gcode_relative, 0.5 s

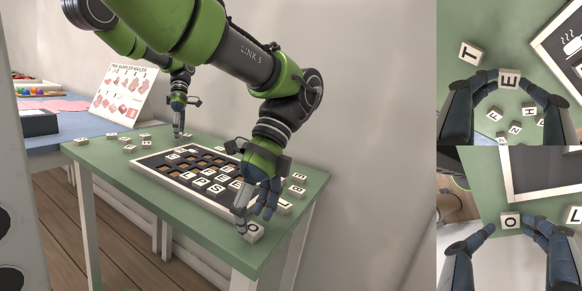R 225 -263 41, 2 0 -100, 100 7 2, 45, tips 0 -32 146, 12 30 147, -12 30 147. L 409 230 48, 1 1 -100, -69 -73 -2, 31, tips 0 23 144, 12 -24 146, -12 -25 146. Base. Camera -89 -453 296, 69 65 -32, 71 -70 9

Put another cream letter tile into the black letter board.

T1 G91 G1 X0.0 Y0.0 Z0.0 A0.0 B0.0 C0.0 S44.8
T2 G91 G1 X-60.5 Y-82.0 Z18.1 A-1.4 B-2.6 C-14.3 S15.6
T2 M100 (thumb) 0.0 2.6 1.2
T2 M100 (index) 0.0 -1.9 0.5
T2 M100 (middle) 0.0 -1.9 0.5
